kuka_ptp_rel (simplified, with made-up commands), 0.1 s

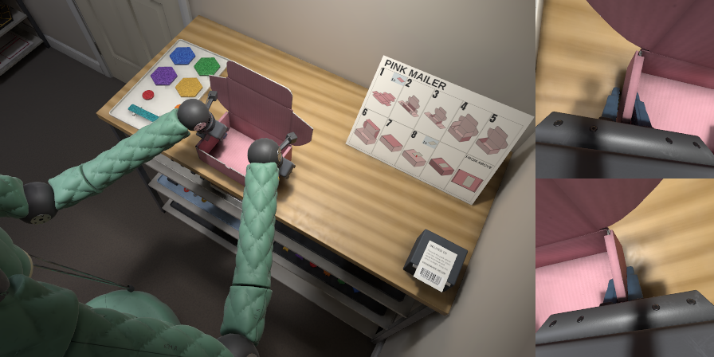R joints 15 34 -26 101 25 -76 29, 762 -324 23, 42 -1 -91, -2 -100 0, 10. L joints 17 -6 -30 90 -9 -86 29, 765 -84 24, 42 0 -91, -2 -100 -1, 20. Torso joints 916. Base. Camera 216 -646 1095, 40 28 -87, 54 -84 -2

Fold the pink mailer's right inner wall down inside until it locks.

R: PTP_REL {A1 -0.11, A2 0.02, A3 0.08, A4 -0.01, A5 0.12, A6 0.29, A7 -0.05}
R: GRIP(24.6)
L: PTP_REL {A1 0.03, A2 -0.02, A3 0.00, A4 -0.05, A5 0.00, A6 0.00, A7 0.00}
